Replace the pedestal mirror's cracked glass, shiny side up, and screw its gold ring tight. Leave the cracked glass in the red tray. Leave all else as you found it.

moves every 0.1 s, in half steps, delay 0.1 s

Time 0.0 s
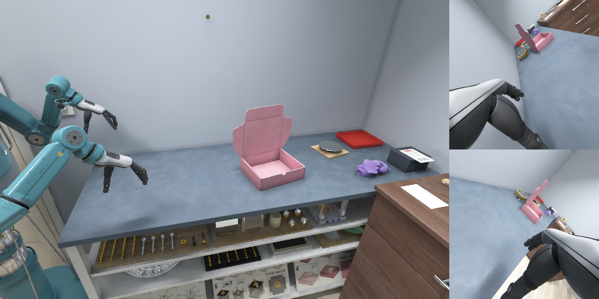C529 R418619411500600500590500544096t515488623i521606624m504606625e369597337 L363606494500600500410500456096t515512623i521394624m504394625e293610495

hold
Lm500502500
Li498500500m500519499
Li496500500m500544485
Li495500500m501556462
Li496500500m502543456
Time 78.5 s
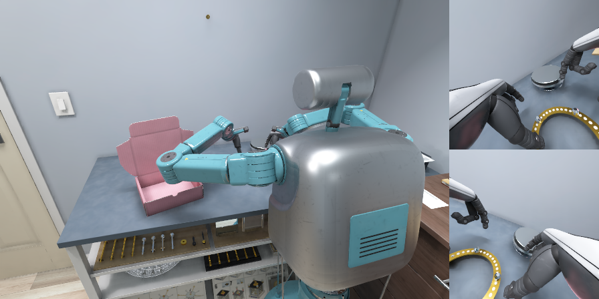C529 R551641506464593500495498600055t514499625i515594625m506543575e638594508 L516641505536593502503501400054t515501624i515406625m506457575e454611423

R490524458500506498500 L479524463
R495522478 L489522482500502500500
R496512492 L496512492
hold
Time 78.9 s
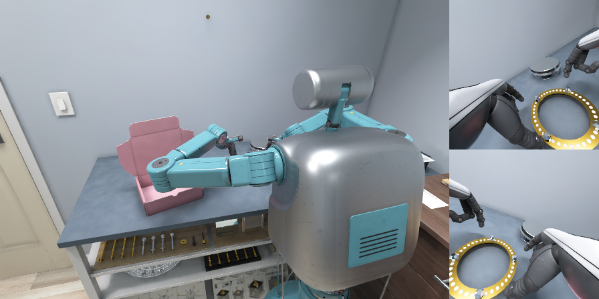C529 R548646496464593502500498600055t514499625i515594625m506543575e628596507 L511646496536593502502502400054t515501624i515406625m506457575e451610412

R500502500
hold
hold
hold
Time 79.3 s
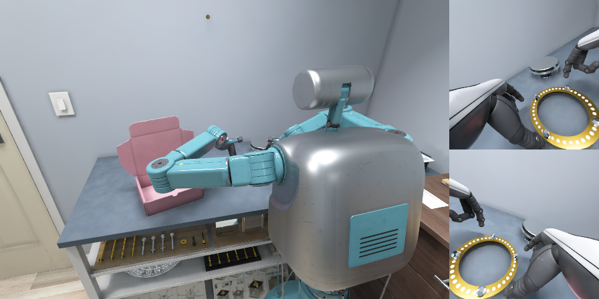C529 R548646496464593502500498600055t514499625i515594625m506543575e627597507 L511646496536593502501502400054t515501624i515406625m506457575e451610411

hold
R500508498 L500510500
R500518498 L500520498498500500500
R500532496498500500500 L500532496
R500538496 L500538496
R498534496 L500536496
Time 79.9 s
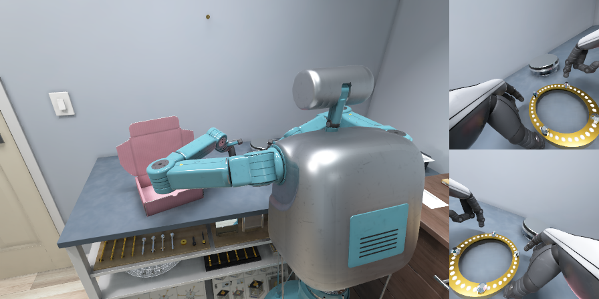C529 R548650496464593501500498600055t514499625i515594625m506543575e627599507 L511650495536593501501501400054t515501624i515406625m506457575e451611411

R498524498 L502526498
R494516498 L506516498
R490510500 L510510500
R488506500 L512504500
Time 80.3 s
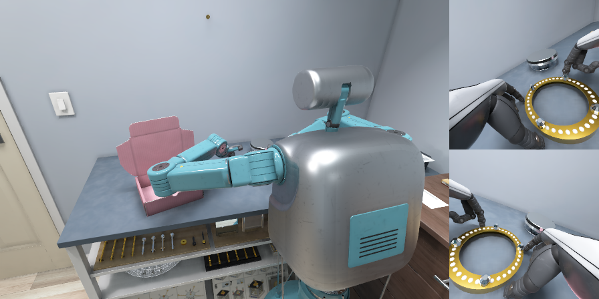C529 R547656495464593501500499600055t514499625i515594625m506543575e626603507 L512656495536593501501501400054t515501624i515406625m506457575e452613410

R490502502 L510502500
R492500500 L508500500
R492500500t501500500 L508500500
Rt501502500i500496500m500500499e496494500 Lt501500500
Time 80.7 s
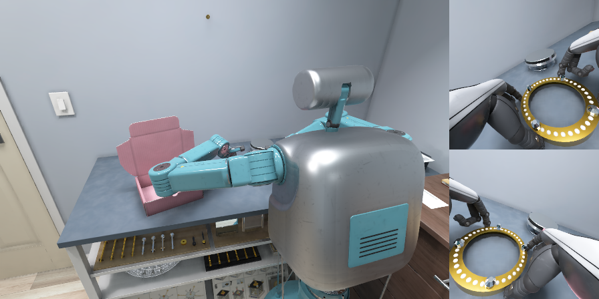C529 R545656495464593501500499600055t514499625i515595625m506543575e625604506 L514656495536593501501501400054t514501624i515406625m506457575e452614411

Rt503508501i501490501m500500497
Rt503513501i501485501 Lt503499501i501500501
Rt503510501i501490501m500500497
Rt503508501i501492501m500500497
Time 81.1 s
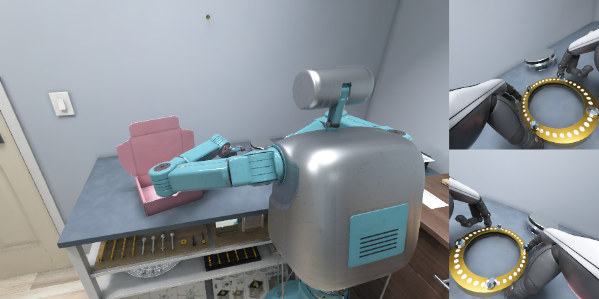C529 R545656495464593501500499600053t513500625i514592625m506544572e624603506 L514656495535593501501501400055t513501624i514405625m506457575e452614412

R496498500t503504501i501496501m500500497 L504498498t504499500
R496492500t503503500i501497500m500500497 L504494498t503497501i501503501m500500499
R498484500t503502500i501497500m500500497 L504486500t502492501i501509501m500500497
R498476498500500502500t503506501i501494501 L504476500500502498500t502487501i501514501
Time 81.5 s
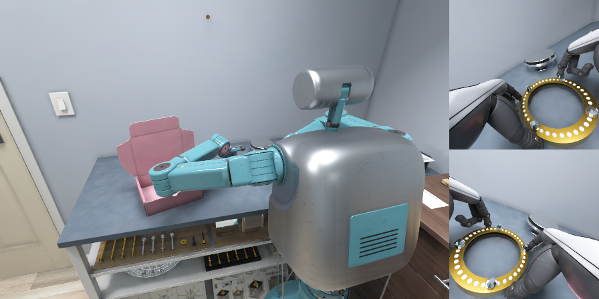C529 R545656495465594501500499600054t513500625i514593625m506544569e624603506 L514656495535594501501501400055t513501624i514405626m506457575e452614412

R500464504t503505501 L506464502m500500497
R502448512t503504501i501496501 L508450510500500500500t503487501m500500497
R509440530t503503500i501497500e528460507 L515440529m500500497
R520438555500498500500t503507501i501495501e552458508 L526438553500498500500m500500497e515492571
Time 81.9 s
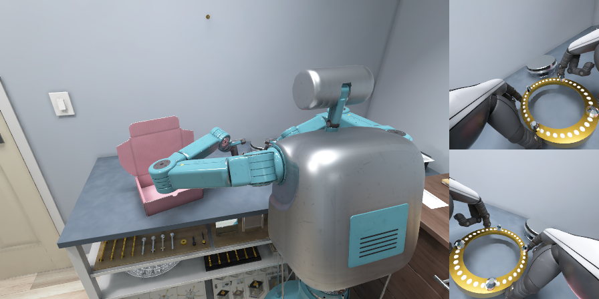C529 R546647497464593501500499600054t513499624i514593626m506544567e625599507 L515647496536593501501501400051t512499625i514408626m506457570e452612413

R529446579500496500500t503508501i501493501m500501499e572466509 L537446573500496498500t504489501m500500497
R535458595498494502500t503506501i501495501m500501498e582478505 L543460588500496500500i502510501m500500497
R538472601500494502500t503504501m500500499e582488501 L545474594500496500500t504490501m500500497
R540482606500494502500t504505501i502494501e574496497 L546482598500494500500m500500497
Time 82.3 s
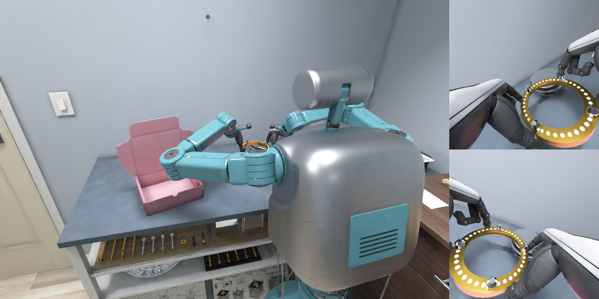C529 R552638513464593499497500600054t512500624i514593626m506544566e639593508 L521638512536593501504500400051t513499625i514408626m506456567e457612430

R540490604500494502500t504507501e562502494 L546492596t503491501i502509501
R538500599t504510501i502491501m500501499e552506494 L547502594502496500500m500499498
R533510587502496500500t504512501i501489501m500501498 L541512584502496500500
R525516571502496500500 L534518567502496498500t503490501i502510501
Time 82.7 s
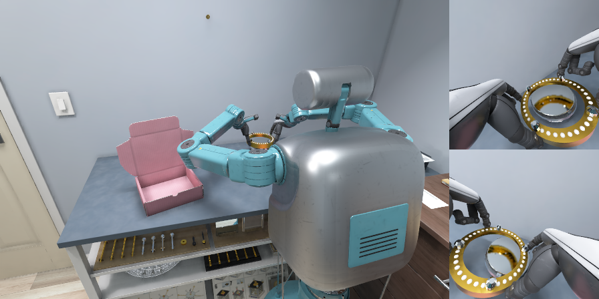C529 R561637534464593498494500600053t512500625i514592626m506544565e652593507 L530637532535594502508499400052t513499625i514408626m506456564e469611449

R518520551502496502500t504511501m500500498 L526520547t503488501i502512501m500499499
R509520528t504509501i502491500 L517522527502498500500i501512501
R501516514 L512516512
R498508504t504508501i502492501 L506508504
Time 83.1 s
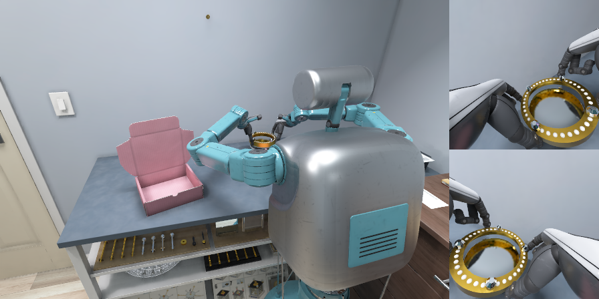C529 R564641543464593498492499600053t513500625i514592626m506545563e656596507 L533641540536593503509500400052t513498625i514408626m506455563e477613456

Rt504506501i501494501
Rt504504501i501496501m500500501
Rt504503500i501497500m500500502
Rt504504500i501496500m500499503
Rt504508501i501493501
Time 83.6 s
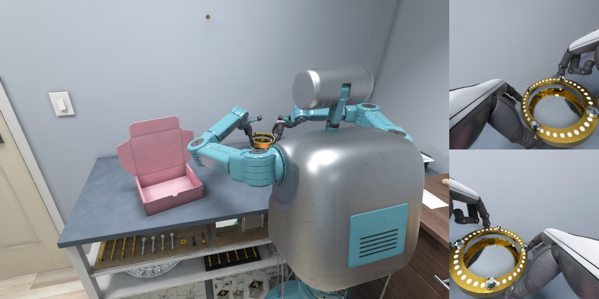C529 R565642544464593498492499600054t513499624i514592625m506545564e657596507 L534642541535593504510500400051t512498625i514408626m506455563e477614456

Rt504506501i501495501m500500501
Rt504504501i501496501
Rt504503501i501497500m500500501
Rt504502500i501498500m500500502
Rm500500503
R498506500t503502500 L506508500
R498516500i501499500m500500502 L506516500
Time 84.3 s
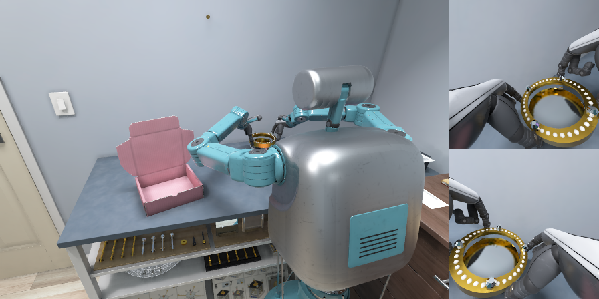C529 R565642544464593498492499600054t513499624i514593625m506544568e657596507 L534642541535593504510500400051t512498625i514408626m506455563e477614456

R498520500m500499502 L506522500
R498520500t503501501m500499502 L504520500
R496516500m500500502 L504516500
R496512500 L504512500
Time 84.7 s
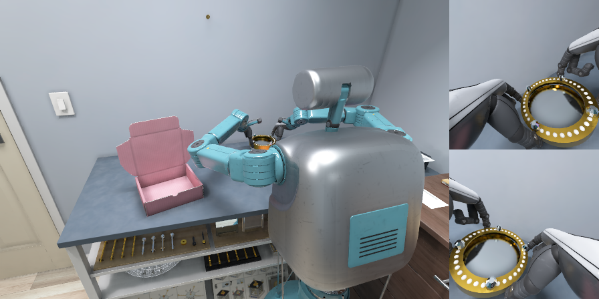C529 R565646544464593498492499600054t513499624i514593625m506543570e657599507 L534646541535593504510500400051t512498625i514408626m506455563e477616456

Rm500500501 L504508500
Rm500500501
hold
Rm500500501
hold
R500498500t501501500i500499500 L502500500t502494500i501506500
R506498500t501500500i500499500 L498500500t500501500i500501500
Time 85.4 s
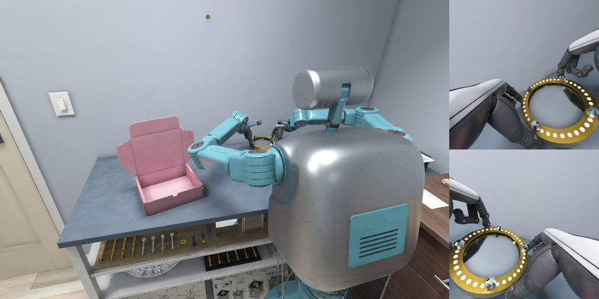C529 R564647544464593498492499600055t513498624i515593625m506544572e656600507 L534647541535593504510500400051t512498625i514409626m506455563e477616456

R510496500t500499500i500501500m500500499 L494496500i500499500
R512488500t500498500i500503500e508486498 L490490498
R510478500t500499500i500504500m500500501 L490478500
R504466500t501500500 L494466500t501501500i500498500m500501504
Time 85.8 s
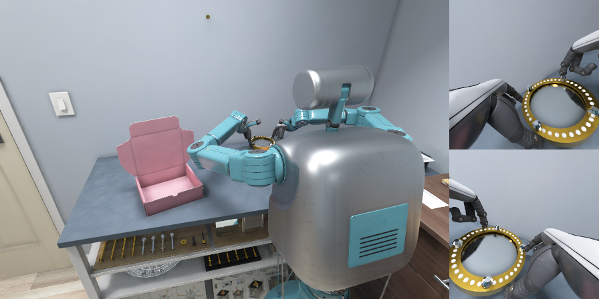C529 R566646544464593498492499600056t513497624i514594625m506544572e658599506 L533646541536593504509500400053t512499625i514408626m506455563e477616455

R502462500m500500502 L498462500t502502500i501497500m500502507
R500466500t502500500 L500466500t502503500m500502508e498478504
R500478500t501500500m500500501 L500478500t502503500m500501507
Ri501500500 Li501499499m500500505
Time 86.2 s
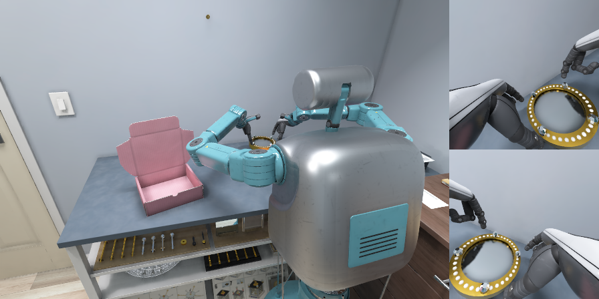C529 R567640544464593498492499600058t514497624i514596625m506543573e659595506 L532640541536593504510500400054t513500625i514405626m506456567e476612456

hold
L500500500
Li500499500
R500498500t501502500i500496500 L500498500i500504500m500500501
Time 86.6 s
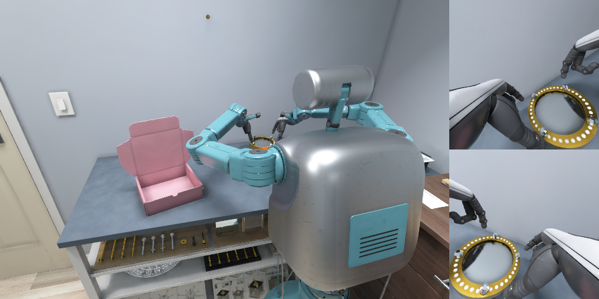C529 R567638544464593498492499600058t515497624i515596625m506543574e659594506 L532638541536593504510500400057t515503625i515404625m506457574e476611456

R496494500t501508500i500490500 L498490498t501494499i500510500
R490490500500502498500t501512500i500487500 L494480494500502500500t501490499i500513500
R478488501498506498500t500511500i500487500 L483470481500504502500i500513500
R466490501498508496500t500511500i500487500 L471466465500506504500t500489500i500513500
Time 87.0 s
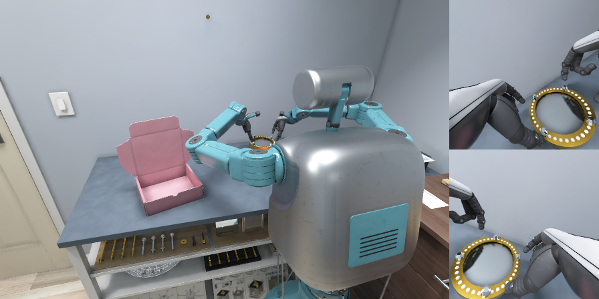C529 R565637544464593498493499600044t516506625i515585625m506543574e658594506 L531635540535593503509500400045t516496624i515415625m506457574e476611456

R452492500500512494500t500511500i500489500 L458466448502510506500t500488500i500511500
R440494500500514494500t500510500i500495500 L446470434500512508500t500488500i500505500
R428496499500516494500t500508500i500496500e408482503 L437476426500514510500t500495500i500501500
R422498499500518492500t500506499i501490499m500500499 L437482424500514510500t500493499i501510498m500500499
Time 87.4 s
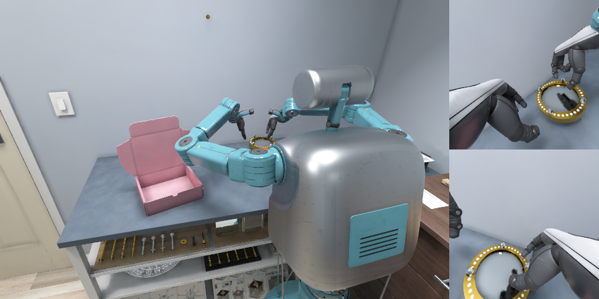C529 R555635544468595500501500600026t515518625i515574625m506543574e645592508 L521629528531595502502501400026t516483624i515426625m506457574e468608448

R424500499500520492500t500499500i500499500m500500501 L435486422500514510500t500501500i500502500m500499500
R432506499500518494500t500503500i500497500m500500501 L435490422498516510500t500497500
R444510500500514496500t499500500i499504500m500500501 L437492424498516510500t501488498i501509498m500500499e459482418
R458514500500510496500t500501500i499502500 L439494426498514508500t500499500i500499500m500500501
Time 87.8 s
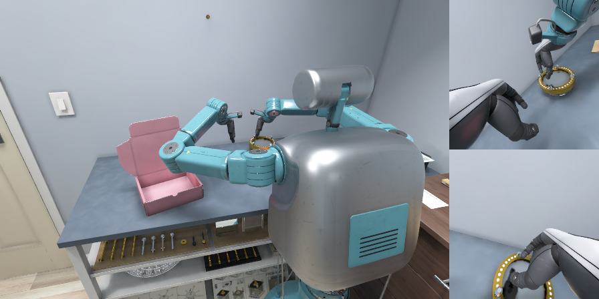C529 R540636544473596504515500599021t515521624i516570625m506543575e624590506 L507626512524597499491501400023t515481624i516428625m506456574e457605433

R476520501500506498500 L446496434500512508500t500495499i500505499m500500499
R492524504 L456498448500510506500t499505501i499493501m500500501
R500522504 L469498465498508504500i499496501
R502516506 L481498475498504504500
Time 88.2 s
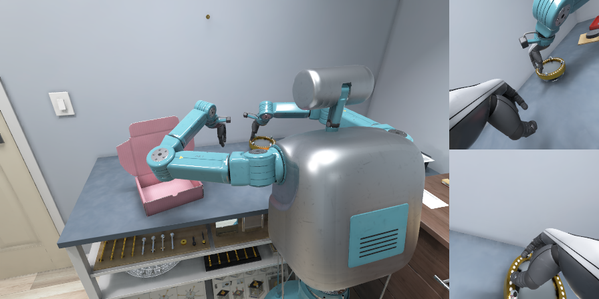C529 R535639545474597504518500598021t515522624i515572625m506543575e615592504 L497625500519598498484501401016t516476623i516432624m506456574e451602417

R506510508 L490500488
R512506512
R515502519
R521500523
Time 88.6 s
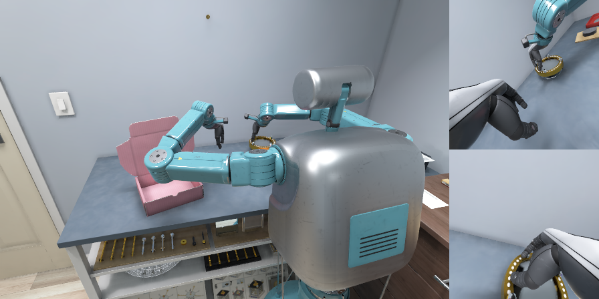C529 R537642547474596505518500598021t515522624i515572625m506543575e616594504 L495625496517598497482500402022t515479624i515428625m506457575e451602413

R537500527 L500500500
R553500528e546494514
R575500517i500501501e569490517
R588500499e592492513
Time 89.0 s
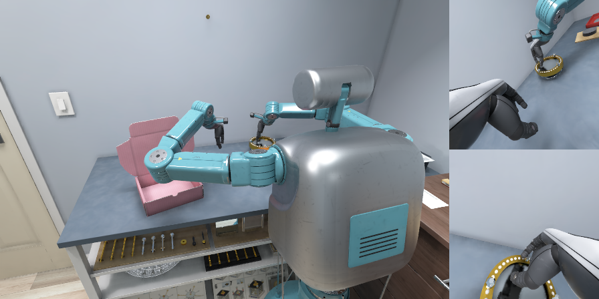C529 R545642552474596505518500598021t515522624i515572625m506543575e623594506 L495625496517598497482500402022t515479624i515428625m506457575e451602413

R589502471
R576502447
R555502424
R531500411e534492499
